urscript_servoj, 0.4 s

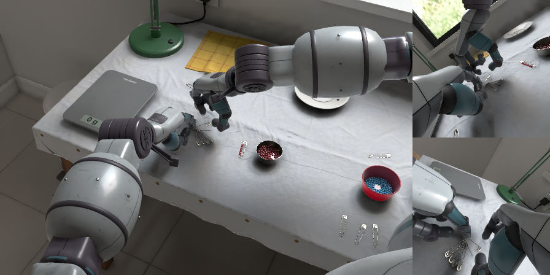R joints 9 88 16 112 53 -58 62, 654 -588 26, 0 4 -100, 88 -48 -2, 19, tips 24 31 133, 26 85 135, 9 54 93. L joints 110 -9 -88 65 87 -38 -17, 699 -478 7, 3 -23 -97, -9 97 -23, 0, tips 44 -95 117, 40 -136 150, 8 -50 80. Torso joints 290. Camera 283 187 877, 30 -61 -73, -89 -45 1
servoj([0.1603, 1.5369, 0.2712, 1.9583, 0.9310, -1.0198, 1.0883]) # right
rq_move(215) # right
set_thumb([0.024, 0.031, 0.133]) # right
set_index([0.026, 0.085, 0.135]) # right
set_middle([0.009, 0.054, 0.093]) # right
servoj([1.9227, -0.1572, -1.5302, 1.1320, 1.5152, -0.6716, -0.2961]) # left
rq_move(255) # left
set_thumb([0.044, -0.095, 0.117]) # left
set_index([0.040, -0.136, 0.150]) # left
set_middle([0.008, -0.050, 0.080]) # left
set_torso([0.290])

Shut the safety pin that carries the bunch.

servoj([0.1600, 1.5378, 0.2704, 1.9579, 0.9310, -1.0187, 1.0890]) # right
rq_move(213) # right
servoj([1.9166, -0.1584, -1.5307, 1.1276, 1.5139, -0.6691, -0.3011]) # left
set_thumb([0.045, -0.096, 0.117]) # left
set_middle([0.007, -0.050, 0.080]) # left
